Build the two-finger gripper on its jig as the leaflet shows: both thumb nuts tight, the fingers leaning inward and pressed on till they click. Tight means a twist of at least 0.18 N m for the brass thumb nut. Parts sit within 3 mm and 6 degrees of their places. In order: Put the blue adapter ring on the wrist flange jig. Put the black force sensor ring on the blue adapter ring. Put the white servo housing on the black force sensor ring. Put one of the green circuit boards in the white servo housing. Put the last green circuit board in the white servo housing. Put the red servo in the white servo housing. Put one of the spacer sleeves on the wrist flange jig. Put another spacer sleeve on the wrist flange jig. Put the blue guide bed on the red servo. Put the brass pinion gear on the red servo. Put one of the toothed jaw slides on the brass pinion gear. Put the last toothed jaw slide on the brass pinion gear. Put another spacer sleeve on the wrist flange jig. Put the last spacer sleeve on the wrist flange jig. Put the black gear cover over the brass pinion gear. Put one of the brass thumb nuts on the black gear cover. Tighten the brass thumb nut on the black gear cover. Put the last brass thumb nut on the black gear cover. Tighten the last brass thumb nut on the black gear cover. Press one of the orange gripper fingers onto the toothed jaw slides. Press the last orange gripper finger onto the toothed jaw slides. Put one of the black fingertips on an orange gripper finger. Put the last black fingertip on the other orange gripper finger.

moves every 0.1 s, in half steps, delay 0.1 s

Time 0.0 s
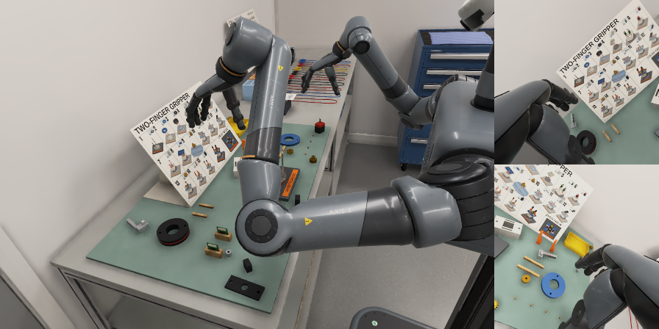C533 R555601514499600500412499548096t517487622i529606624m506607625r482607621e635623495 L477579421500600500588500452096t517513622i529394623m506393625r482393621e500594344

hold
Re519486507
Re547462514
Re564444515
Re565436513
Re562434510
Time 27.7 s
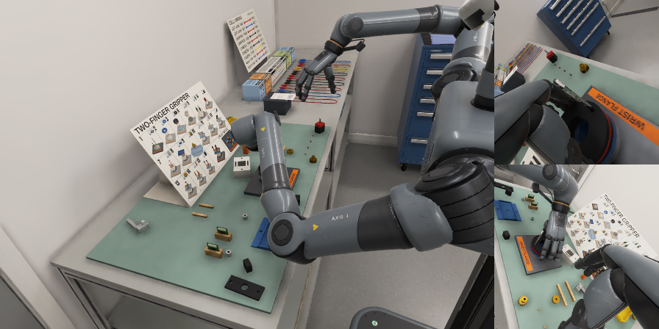C533 R551599504500600499404499473096t517489622i529605624m506605625r482605621e660553492 L507646463496600504440501420096t517511622i529396624m506395624r482395621e514620360

Li500498499
hold
hold
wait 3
L499488497
L499464497
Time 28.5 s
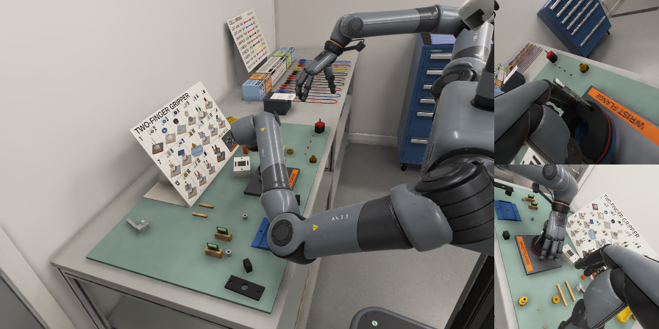C533 R551599504500600499404499473096t517489622i529605624m506605625r482605621e660553492 L507646463496600504440501420096t517511622i529396624m506395624r482395621e514620360

R491506496t500505501i499495501m500495500r500495500 L500440500
R473516491500502500500t500511501i499489501m500489500r501489500 L502424501i500497499
R455526487500504500500t500508501i499488500m500488500r501488500 L500418500i500498499
R437536483500506500500t500505500i500497500m500495500r500496500 L497416501
R424542479500508500500t500504500i500497500m500496500r500497500 L493422488499496497500
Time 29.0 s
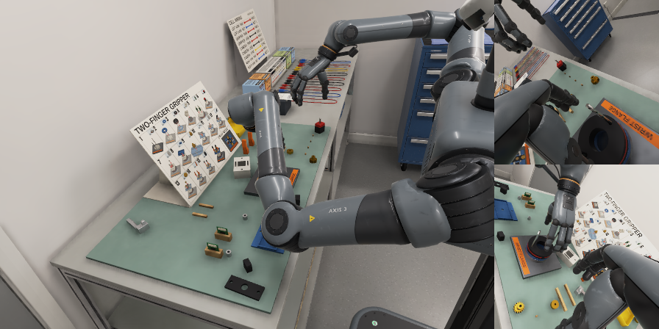C533 R544604502500600498403500475078t517498624i528592625m506593625r483593621e656556495 L507627463496600504440501420096t517511622i529398625m506395624r482395621e511614363

R418546476502510501500t499500500i500499500m500500499 L484432459499490497500
R417548473502510501500t500506501i500495500m500498500e428546534 L475446432501482498500
R417546473501508503500t500502500i500500499 L468464411498476499500
R416546472501508503500t500505500i500499500m500498500 L466478401498474499500
R415550474501510503500t500512500i500494501m500495500 L464484400499472497500
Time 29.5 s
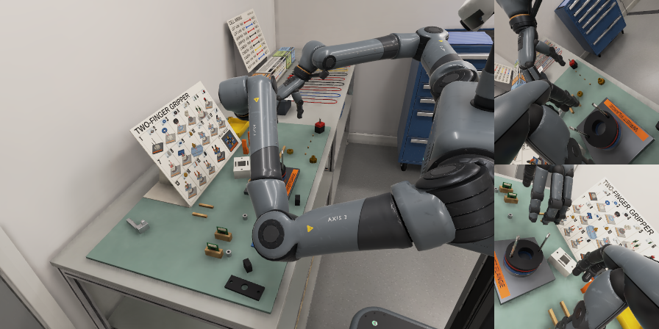C533 R522616495500600498401500483071t517503624i528590625m506591625r483592621e637569505 L501612446496600503453501412096t517511622i528400625m506395624r482395621e507611354

R416550477502510501500t500499500i500499500m500499500 L464488400499472497500
R416548475502510501500i500502499m500502500 L464490400497474496500
R416546475501510503500t500493499i500504499m500503500 L465492398497474496500
R416548475501510503500 L463490398498472499500
R420546477501510503500 L462490399498472499500
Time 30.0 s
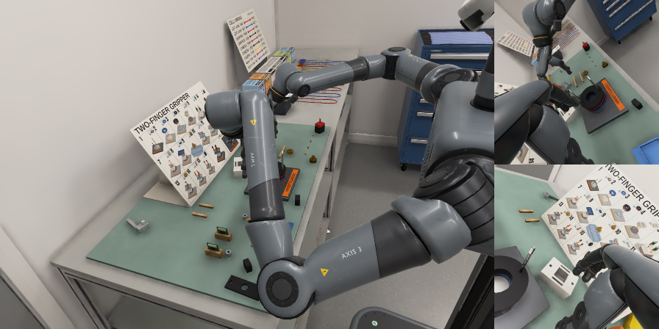C533 R498630488500600498400500492071t517503624i528590624m506591625r483592621e614582507 L492609419497600502477502403096t517511622i528400625m506395624r482395621e508615330

R428542479502508501500 L464490400497474496500
R441536485502506501500 L464488400497474496500
R454528489501504503500 L464486400499472497500
R472514493 L466484401499472497500
R490506497 L466482399498472499500e530490433
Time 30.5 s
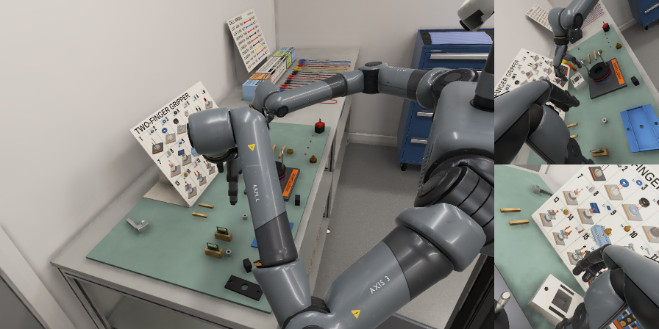C533 R482640483500600498400500498072t517502623i528590624m506591625r483592621e596590501 L482606391498600502503502400096t517511622i528400625m506395624r482395621e514616310

L469482403498474499500e530476430
L470480410499474497500
L474480425499480497500
L479486443498488499500e515486474
L488492465498494499500e511482477
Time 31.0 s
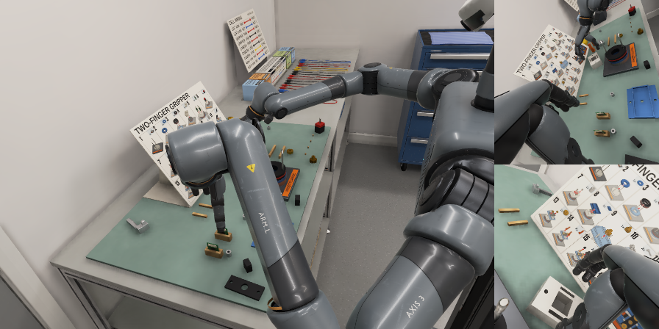C533 R481640483499600499400499498072t517502623i528590624m506591625r483592621e595591501 L475600367499600501525501403096t517511622i528400625m506395624r482395621e522613295

L495496487
hold
L500500500
hold
hold
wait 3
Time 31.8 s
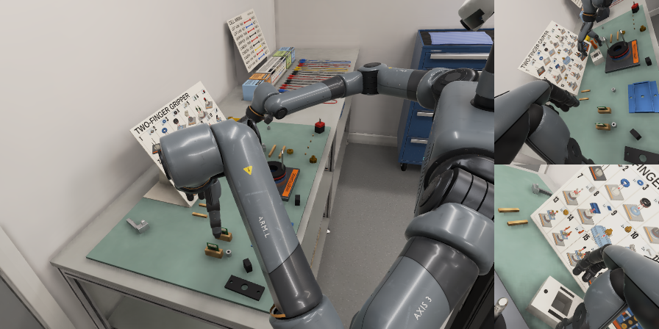C533 R481640483499600499400499498072t517502623i528590624m506591625r483592621e595591501 L474600364500600501527501404096t517511622i528400625m506395624r482395621e523611292

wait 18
R500516500
R499532502
R499542502
R499542502
R500538500e499510497
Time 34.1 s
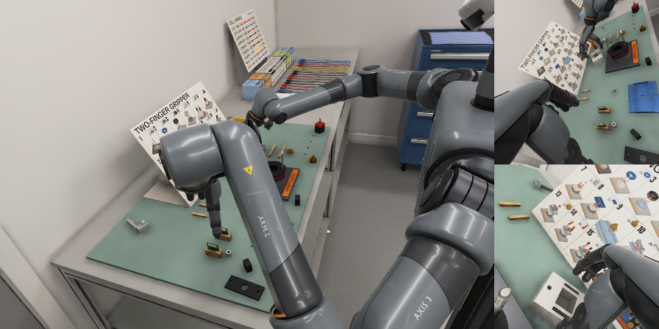C533 R481647483499600498400499498072t517502623i528590624m506591625r483592621e595595500 L474600364500600501527501404096t517511622i529399625m506395624r482395621e524611292

R503530499
R502516501
hold
R500500500
Rt500504500i500496500m500497500r500498500
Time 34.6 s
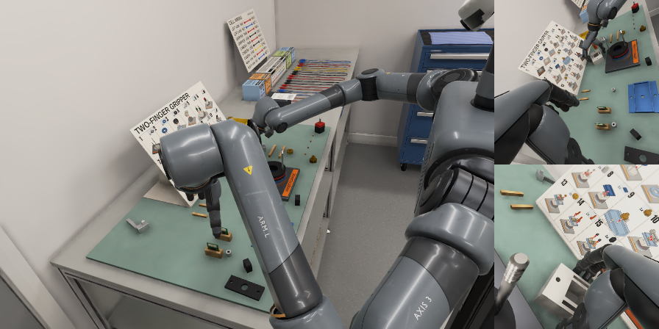C533 R481652483499600499400499498072t517503623i528590624m506591625r483591621e595596500 L474600364500600501527501404096t517511622i529399625m506395624r482395621e523611292

Rt500506500i499493500m500495500r500495500
Rt500506500m500495500
Rt500506500i499494500m500495500r500495500
Rt500505500i499494500m500495500r500495500
Rt500504500i500499500m500495500r500495500
Rt500499500i500501500m500495500r500495500
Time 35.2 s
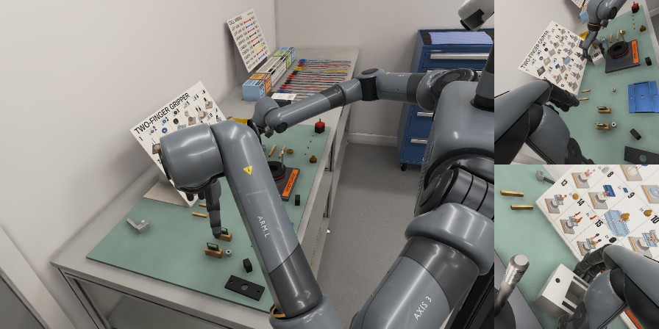C533 R481652483499600499400499498056t517510623i527583624m506584625r484585621e594596500 L474600364500600501527501404096t517511622i529399625m506395624r482395621e523611292

Rt500503500i500498500m500499500r501494500
Rt501512500i499493500m500498500r500499500
Rt501520498i499489499m500496499r500498500
R500498500t501522497i499489499m500495499
R500488500i499488499m500494499
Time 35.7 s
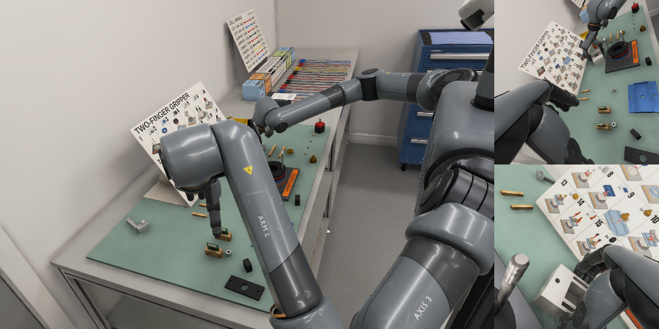C533 R481652483499600499400499498053t517512624i527581625m506582625r484581621e594596500 L474600364500600501527501404096t517511622i529399625m506395624r482395621e523611292

R500476500t501521497
R500462500
R500456500
R500458500
R500468500501500498500
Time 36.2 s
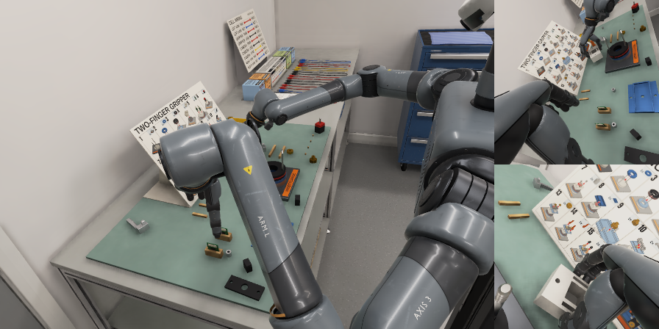C533 R481643483499600499400499498053t517512624i527581625m506582625r484582621e595592500 L474600364500600501527501404096t517511622i529399625m506395624r482395621e523611292

R500482500
R500492500
hold
hold
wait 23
R501474498500492500500
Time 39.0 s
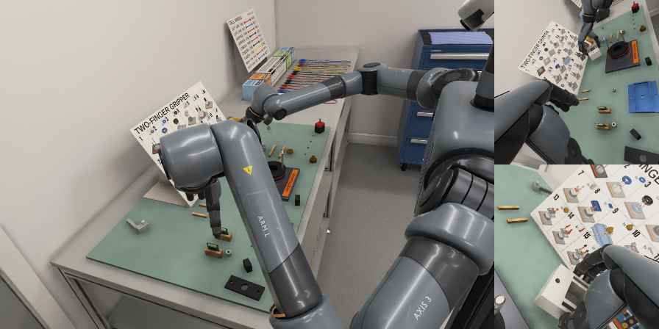C533 R481641483500600499400500498053t517512624i527581625m506582625r484582621e595591500 L474600364500600501527501404096t517511622i529398625m506395624r482395621e523611292

R501450498500480500500
R506426496500464500500
R513414491500450500500
R525406481500442500500
R539412470498438499500
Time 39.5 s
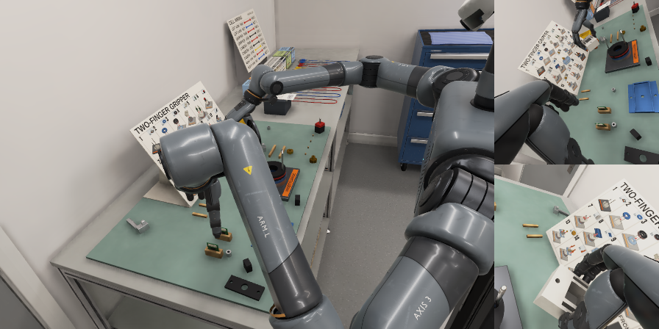C533 R483624482500600499406499467053t517512624i527581625m506582625r484582621e594585501 L474600364500600501527501404096t517511622i529398625m506395624r482395621e523611292

R557430456498438499500
R569446445498436499500e514482507
R575458441499436497500e515482505
R573464440499436497500
R559498451499444497500
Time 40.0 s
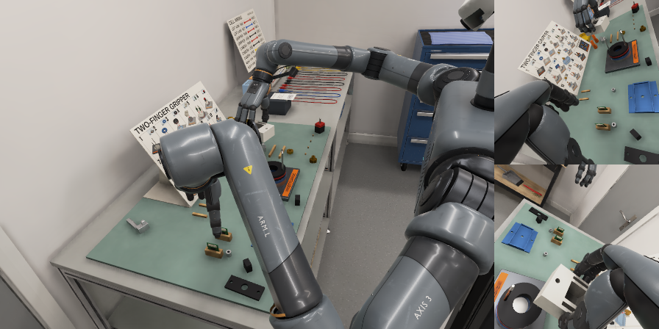C533 R500608468500600499441499420053t517512624i527581625m506582625r484582621e598579503 L474600364500600501527501404096t517511622i529397625m506395624r482395621e524611292

R541532466499454497500
R522544482499474497500
R507538495499490497500
R501522498
hold
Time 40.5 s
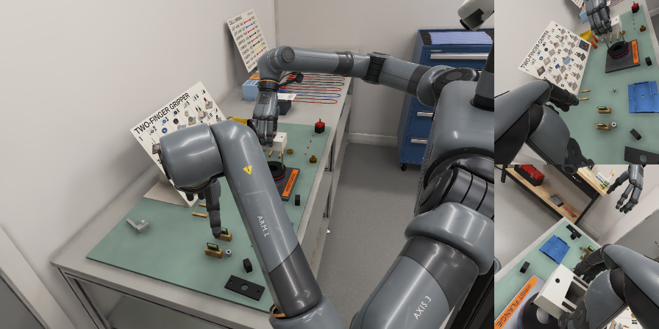C533 R508616462501600499466500406053t517512624i527581625m506582625r484582621e598583503 L474600364500600501527501404096t517511622i529397625m506395624r482395621e524611292

hold
hold
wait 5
Rt503521497r500497499
hold
hold
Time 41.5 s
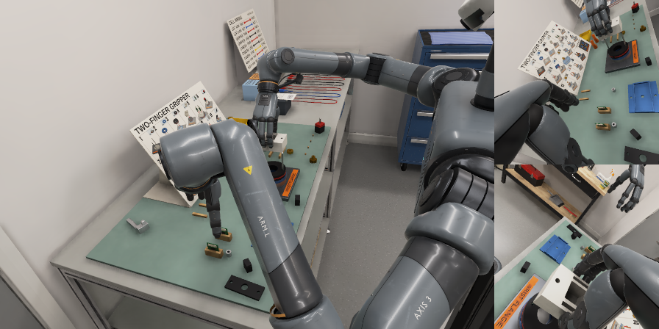C533 R508616462502600499465500406053t517512624i527581625m506582625r484581621e598583502 L474600364500600501527501404096t517511622i529397625m506395624r482395621e524611292

hold
hold
hold
hold
hold
hold
Rt501521497
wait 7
R502506501
R501512503
R499514502
R500512500
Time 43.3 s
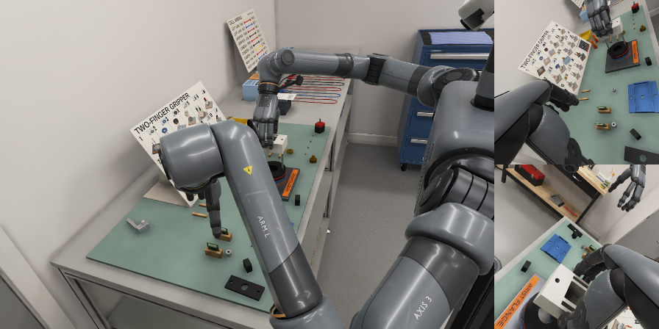C533 R508618462502600499465500406053t517512624i527581625m506582625r484581621e598584503 L474600364500600501527501404096t517511622i529397625m506395624r482395621e524611292

Rt500521497
R500500500
hold
hold
hold
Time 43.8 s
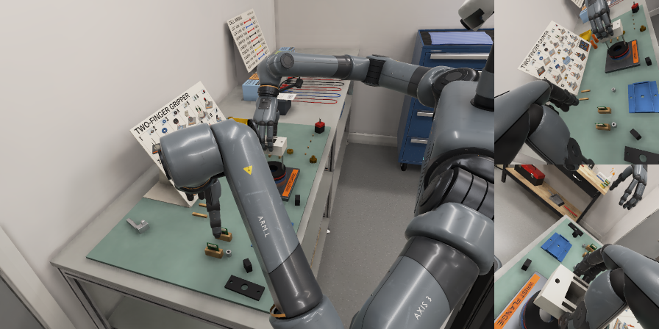C533 R508619462502600499465500406053t516512624i527581625m506582625r484582621e598585503 L474600364500600501527501404096t517511622i529397625m506395624r482395621e524611292

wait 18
Rt502521497r499497500
hold
hold
R500520500
R502544501
R502558501499500497500
R501558498e503518499
R501552498e504514500
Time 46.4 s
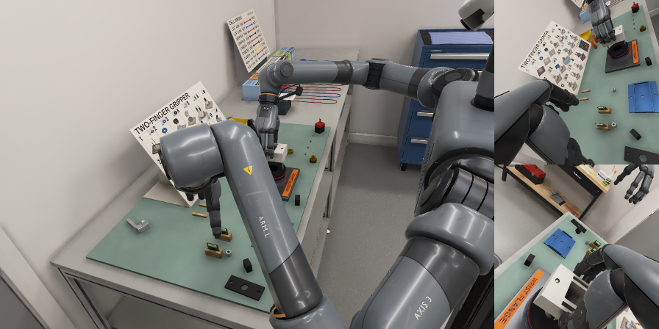C533 R508627463503600499465500406053t517512624i527581625m506582625r484582621e598588502 L474600364500600501527501404096t517511622i529397625m506395624r482395621e524611292

R500540500
R500526500
R500516500
R500508500
hold
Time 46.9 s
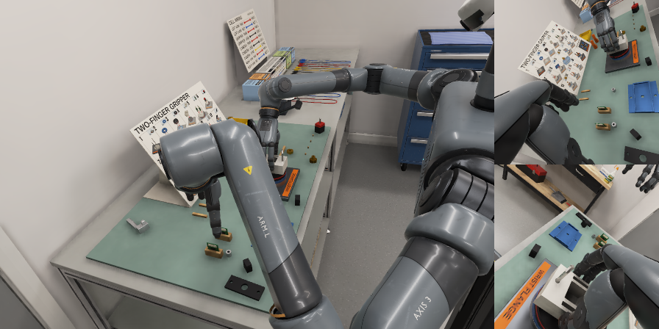C533 R508637463503600499465500406053t517512624i527581625m506582625r484582621e599592502 L474600364500600501527501404096t517511622i529397625m506395624r482395621e523611292

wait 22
Rt503521497i500488499r499498500
hold
hold
hold
hold
hold
hold
hold
hold
hold
hold
hold
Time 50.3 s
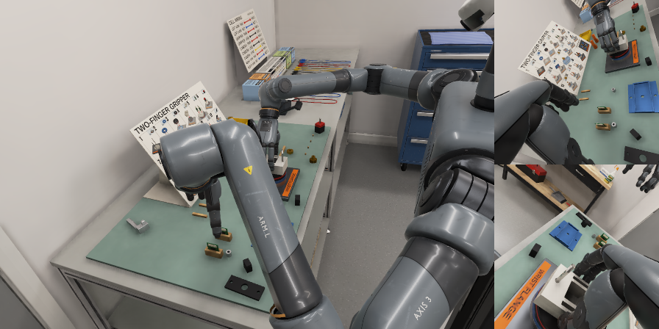C533 R508637462503600499465500406056t517510624i527582625m506582625r484582621e599592502 L474600364500600501527501404096t517511622i529397625m506395624r482395621e523611292

hold
Rt501521497i500488499r499498500
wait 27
Rt500512499i500493500m500497500r499499500
Rt500501500i500499500m500499500r500499500
Rt500499500i500501500m500501500r500501500
Rt500499500i500502500m500502500r500502500
R502502501t500499500i500502500m500502500r500503500
Rt500498500i500503500m500503500r500503500
R500500500t500494500i501506500m500506500r499506500
Ri500504500m500505500
Rt500497500
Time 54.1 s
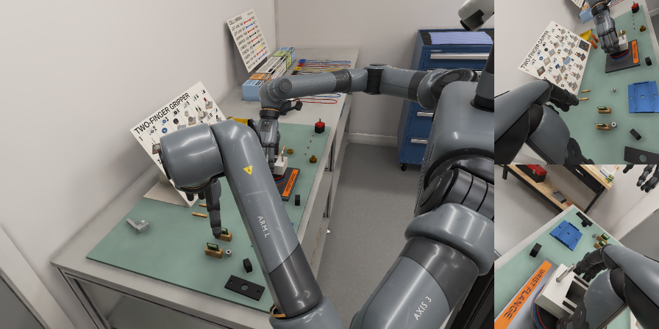C533 R508638463503600499465500406067t517505624i527588625m506588625r484588621e599592502 L474600364500600501527501404096t517511622i529397625m506395624r482395621e523611292

hold
R500490500
R500470500
R500450500
R500438500
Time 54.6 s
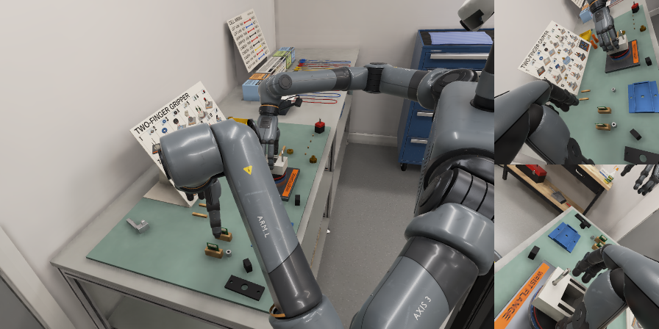C533 R508633463503600499465500406068t517505624i527588625m506589625r484589621e599591502 L474600364500600501527501404096t517511622i529397625m506395624r482395621e523611292

R500436500
R500448500
R500466500
R500484500
hold
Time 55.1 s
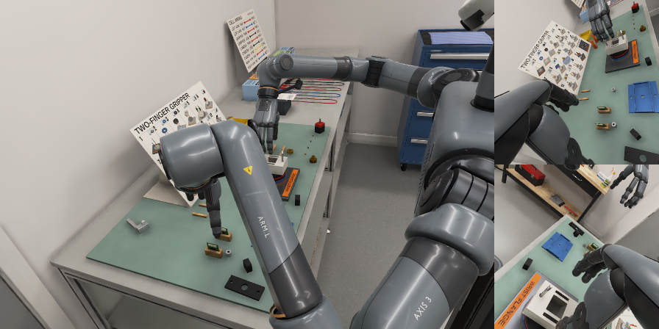C533 R508620462503600499465500406068t517505624i527588625m506589625r484589621e598586502 L474600364500600501527501404096t517511622i529397625m506395624r482395621e523611292

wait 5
Rt500499500i500502500
Rt500495500i501507500m500504500r501489498
Rt500489499i501510500m500510500r503469488
Rt500485499i501513499m500515500r503456465
Rt500488498i501508499m500513499r502465453
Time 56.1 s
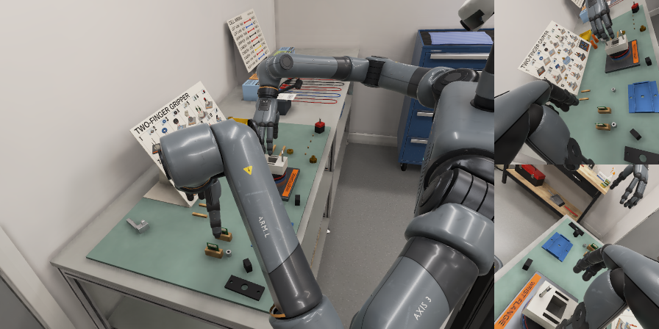C533 R508620462503600499465500406084t517497623i528598625m506596625r486565613e598586502 L474600364500600501527501404096t517511622i529397625m506395624r482395621e523611292

Ri501506499m500508500r501485462
Rm500503500
Rr500500494
hold
hold
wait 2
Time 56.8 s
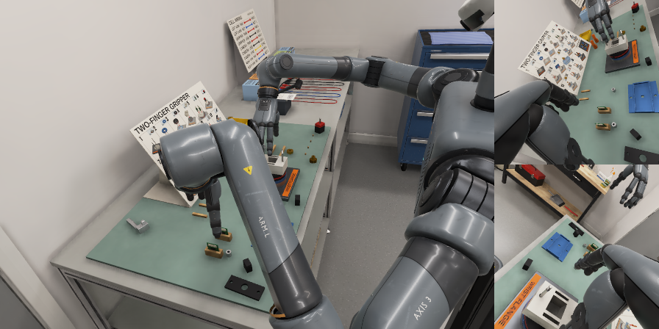C533 R508620462503600499465500406096t517487622i529604624m506607625r487540567e598586502 L474600364500600501527501404096t517511622i529397625m506395624r482395621e523611292

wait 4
R490502480t500512502i499495501m500494500e487494496
R477506460499502502500t500518502i499489501m500489500
R472508448497500501500t500516501i499490500m500488500
R471508446496500503500t500512500i499493499m500488500
R472508444496500503500t500512500i499493499m500488500
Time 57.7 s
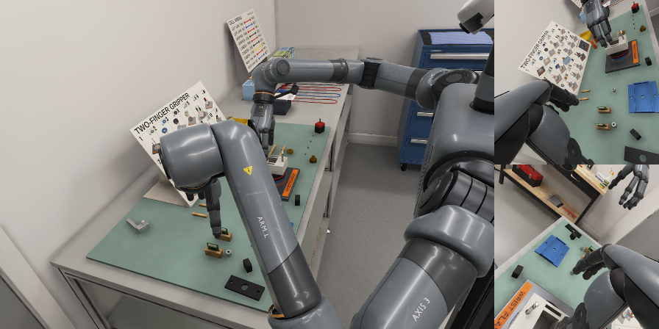C533 R502622452502600497465498406070t517506624i528592625m506593625r487540567e591587500 L473600364500600501527501404096t517511622i529397625m506395624r482395621e523612292

R472508444496500503500t500515500i499490500m500488500
R471508446496500503500t500514500i499490500m500488500
R469508445496500503500t500510500i499489500m500488500e467504477
R470510443496500503500t500508500i499489500m500488500e467500477
R472510444t500508500i499488500m500488500
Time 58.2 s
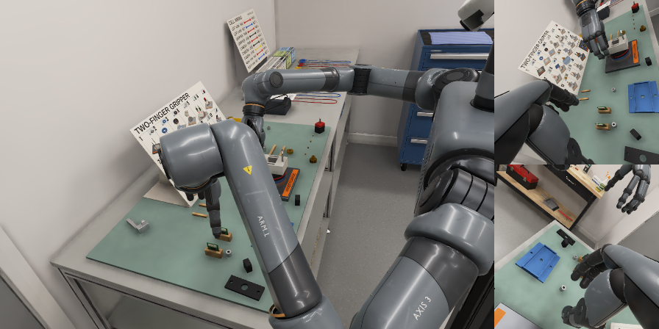C533 R495624438501600494465495406037t517523624i526577625m506575625r487540567e584588495 L473599364500600501527501404096t517511622i529397625m506395624r482395621e523611292

R471510446496500503500t500502500i499488500m500494500
R469508445t500503500i499493500m500494500
R469512445496500503500t500501499i500498499m500498499
R468510447496500503500t501509498i500496498m500494498r500500498
R468512447496500503500t500501500i500498500m500499500r500500499
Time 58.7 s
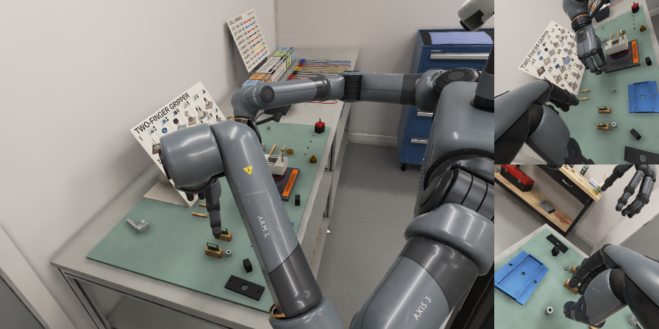C533 R486627423500600492465492406019t517529623i525565624m506565624r487540567e574590487 L474600364500600501527501404096t517511622i529397625m506395624r482395621e523611292

R467514449496500505500t500505499i500496500m500497500r500500499
R466516450t501510497i500494498m500495498r500500497
R465518452498500504500t500498501i500501500m500501500r500500501e467502457
R462522455496500503500m500503501e471504455
R461526461496500503500e472506453
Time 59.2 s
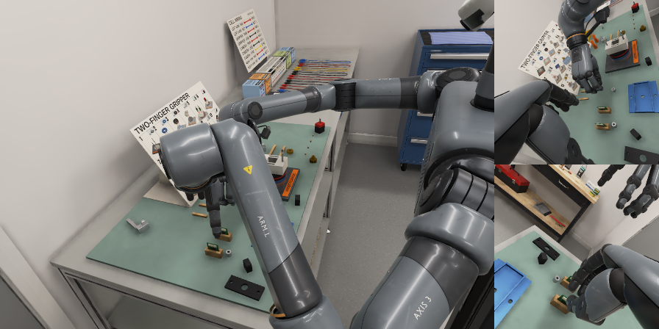C533 R477631409497599489466489407009t517535622i525561624m506561623r487540565e565592475 L474600364500600501527501404096t517511622i529397625m506395624r482395621e523611292

R464526469
R469522476498500504500i500501500
R483512485t500499500
hold
hold
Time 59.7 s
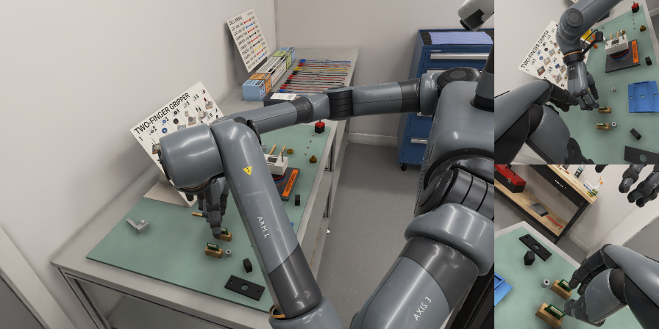C533 R469637402496599487466486407017t517530624i525564624m506563624r487540567e559594464 L474600364500600501527501404096t517511622i529397625m506395624r482395621e523611292

R501500503
hold
hold
hold
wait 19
R501516503
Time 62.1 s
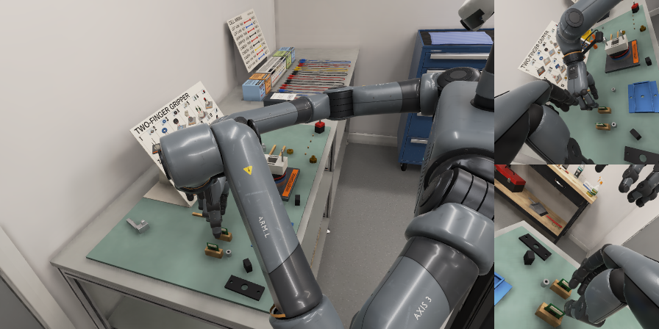C533 R469637402496599487466486407017t517530624i525564624m506563624r487540567e559594464 L474600364500600501527501404096t517511622i529397625m506395624r482395621e524611292

R502534505
R501542503
R501540503
R502536501
R501528498
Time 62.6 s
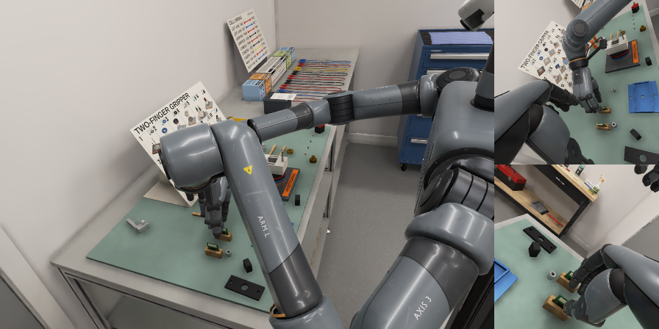C533 R469646403496599487466486407017t517530624i525564624m506563624r487540567e560599463 L474600364500600501527501404096t517511622i529397625m506395624r482395621e523611292

R501516498
hold
hold
Rt500503500i500498500m500498500
Rt500506500i500496500m500495500
hold
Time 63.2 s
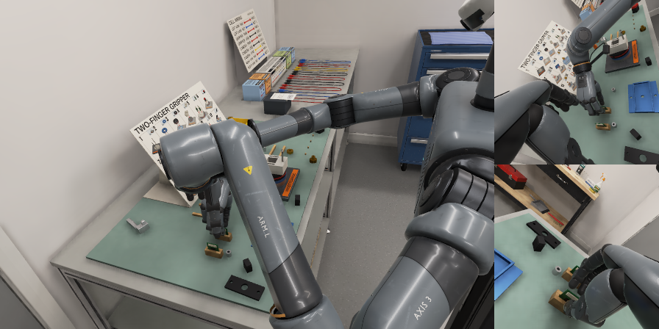C533 R469649403496599487466486407016t517531624i525563624m506563624r487540567e560600463 L474600364500600501527501404096t517511622i529397625m506395624r482395621e524611292

Rt500505500i500496500m500495500
Rt500505500i500496500m500495500
Rt500505500i500496500m500495500
Rt500505500i500496500m500495500
Rt500502500i500499500m500499500
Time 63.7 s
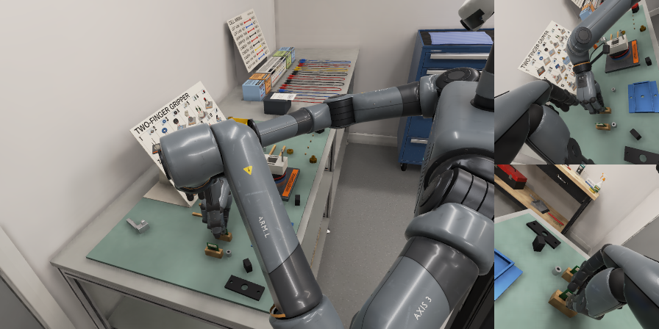C533 R469649403496599487466486407002t517538624i524557625m506556625r487540567e560600463 L474600364500600501527501404096t517511622i529397625m506395624r482395621e524611292

Rt501506498i500498499m500498498r500500499
Rt501510496i500497498m500496497r500500497
R499500502t501512495i500495498m500495497
R500488500t501510496r500500497
R500476500t501510497m500494498r500500497
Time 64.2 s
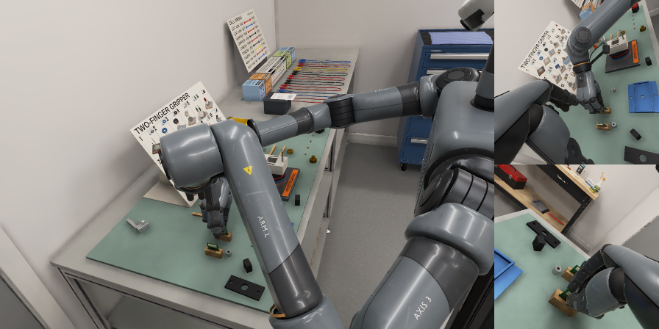C533 R469649403496599487466486407000t517540623i524557624m506555625r487540564e560600463 L474600364500600501527501404096t517511622i529397625m506395624r482395621e524611292

R500464500r500500497
R500458500r500500497e497478507
R500460500e497476507
R500470500r500501497
R500482500
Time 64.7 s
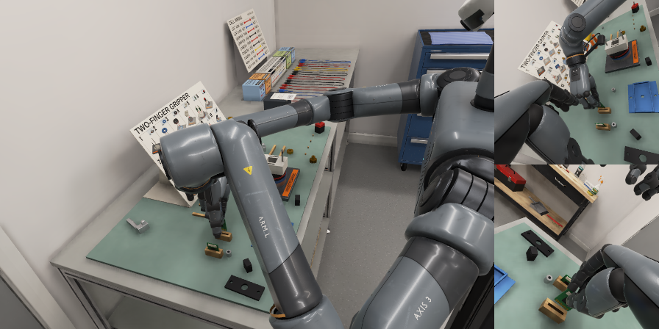C533 R469639403495599487466486407000t517540624i524557624m506554625r487540560e559595465 L474600364500600501527501404096t517511622i529397625m506395624r482395621e523611292

hold
Rm500495497r500501499
hold
hold
hold
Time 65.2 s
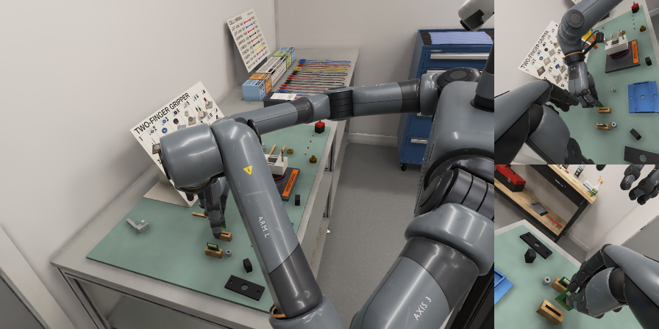C533 R469638403496599487466486407000t517540624i524557624m506554624r487542557e559594465 L474600364500600501527501404096t517511622i529397625m506395624r482395621e523611292

hold
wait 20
R514494518
R526486537501500498500
R537480556501498498500
R546474566501496498500
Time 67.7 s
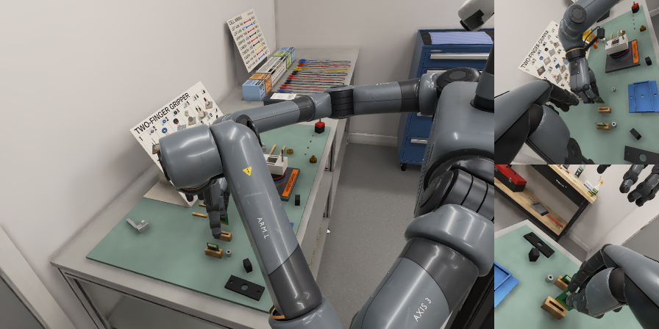C533 R472636407496599487466487407000t517540624i524557624m506554624r487542557e562594469 L473600364500600501527501404096t517511622i529397625m506395624r482395621e523611292

R552472576501494498500e545490564
R553470579501494498500e550488562
R556472578501496498500e550488557
R557470581502496496500
R555472580502494496500
